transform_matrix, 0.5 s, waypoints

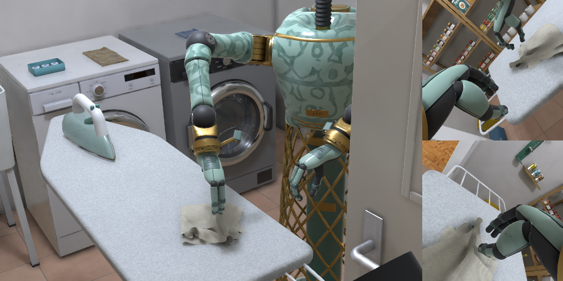R 548 -153 952, 9 1 -100, 91 42 8, 22, tips 13 22 105, 18 57 106, 4 57 105. L 504 33 982, 19 -13 -97, -74 63 -23, 30, tips 12 -18 104, 18 -60 105, 3 -60 105. Camera 1613 223 1642, -85 -30 -42, -31 95 -6
right matrix: -0.417 0.905 0.085 0.548 0.909 0.418 0.009 -0.153 -0.027 0.081 -0.996 0.952; gripper: 0.022; thumb: 0.013 0.022 0.105; index: 0.018 0.057 0.106; middle: 0.004 0.057 0.105
left matrix: -0.645 -0.739 0.194 0.504 -0.764 0.632 -0.133 0.033 -0.025 -0.234 -0.972 0.982; gripper: 0.030; thumb: 0.012 -0.018 0.104; index: 0.018 -0.060 0.105; middle: 0.003 -0.060 0.105

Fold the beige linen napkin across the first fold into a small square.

right matrix: -0.478 0.872 0.105 0.549 0.877 0.480 0.009 -0.166 -0.042 0.096 -0.994 0.953; middle: 0.004 0.058 0.105
left matrix: -0.645 -0.739 0.195 0.504 -0.764 0.632 -0.132 0.033 -0.025 -0.234 -0.972 0.982; thumb: 0.013 -0.018 0.104; index: 0.018 -0.061 0.105
